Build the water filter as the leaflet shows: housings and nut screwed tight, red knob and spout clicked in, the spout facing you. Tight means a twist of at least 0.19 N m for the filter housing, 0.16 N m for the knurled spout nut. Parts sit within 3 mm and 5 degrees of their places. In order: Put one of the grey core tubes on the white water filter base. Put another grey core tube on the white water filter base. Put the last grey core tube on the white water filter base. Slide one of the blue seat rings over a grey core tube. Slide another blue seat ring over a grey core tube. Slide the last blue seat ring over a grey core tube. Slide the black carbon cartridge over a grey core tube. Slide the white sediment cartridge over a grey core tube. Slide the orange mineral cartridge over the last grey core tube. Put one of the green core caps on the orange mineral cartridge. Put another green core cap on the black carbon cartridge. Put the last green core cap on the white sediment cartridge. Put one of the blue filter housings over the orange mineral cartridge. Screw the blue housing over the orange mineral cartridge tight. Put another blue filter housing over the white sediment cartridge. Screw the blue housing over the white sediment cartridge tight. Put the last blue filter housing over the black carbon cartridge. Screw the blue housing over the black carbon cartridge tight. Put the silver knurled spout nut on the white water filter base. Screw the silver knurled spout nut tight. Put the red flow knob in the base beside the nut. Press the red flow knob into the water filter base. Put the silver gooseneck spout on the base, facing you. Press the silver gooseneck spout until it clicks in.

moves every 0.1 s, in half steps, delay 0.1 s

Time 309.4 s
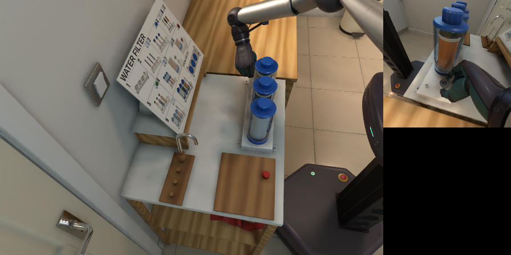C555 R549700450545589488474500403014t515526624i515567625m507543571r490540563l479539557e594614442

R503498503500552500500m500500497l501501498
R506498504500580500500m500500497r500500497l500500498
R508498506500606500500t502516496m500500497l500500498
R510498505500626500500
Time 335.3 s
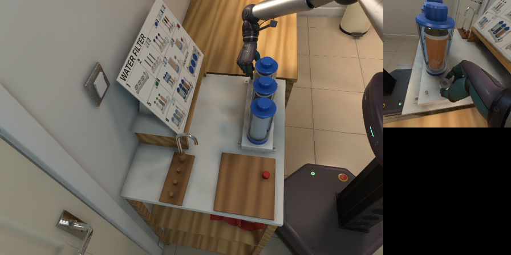C555 R549701450537588472440499420014t516526624i515567626m507544569r491540561l480539555e606612446

Rm500500497r500500497l500501498
hold
Rm500500497r499501498l500501498
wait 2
Rt502528490i505471488m500501499r500502499l500501500
R501496497500504500500t505541481i508459478
R502496499500510500500t505543479i509457476
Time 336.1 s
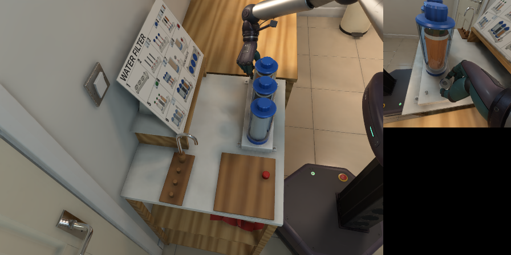C555 R549700450537588471440499420014t515527624i515566625m507544564r490542557l478541552e606612446

R502496499500520500500r500501499
R502496499500532500500l500500499
R504496501500544500500m500500499
R504496501500550500500e567480511
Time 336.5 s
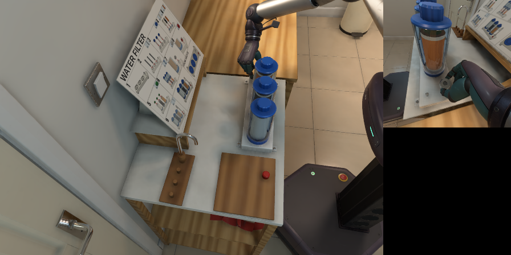C555 R549700450533588467430500429013t514527624i515566625m507545563r490543556l478542551e610611447

R504496501500552500500
R504498501500552500500
R504498501500552500500
R502498499501542502500t510542479i508456476
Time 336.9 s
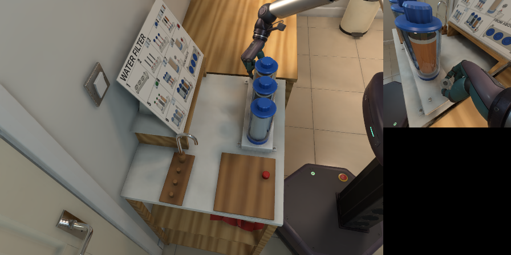C555 R549700450523588459412500453013t511528624i516567625m507545563r490543556l478541551e620607449

R502498499501532502500
R499498498500492500500
Rt513541480
hold
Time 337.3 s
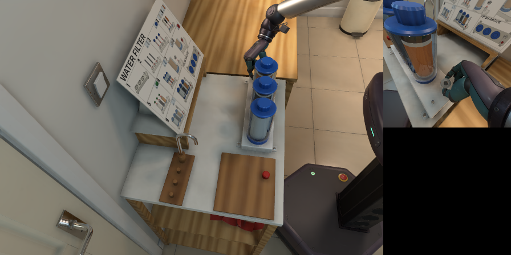C555 R549700450518588457407501463012t510529623i516567626m507545563r490543556l478541551e627604449

hold
hold
R501498497501496502500t507529489i504469487
R501498496499492503500t502507498i501492498
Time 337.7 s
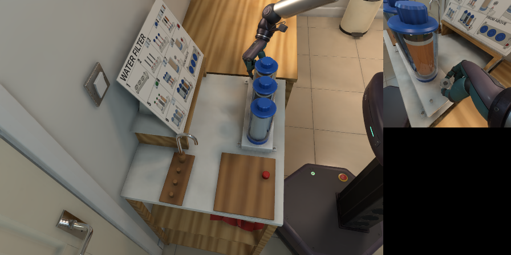C555 R549700450520588457409501459013t512528624i516567626m507545563r490543556l478541551e624605449

R501498496499476503500t500498500i500502500
R498498494499456503500t500497500i499504500
R496498493501428502500t500493500i499506500m500500501r500500501l500500501
R495498491502408499500t503505500i499495499m499499512r500497510l501498509
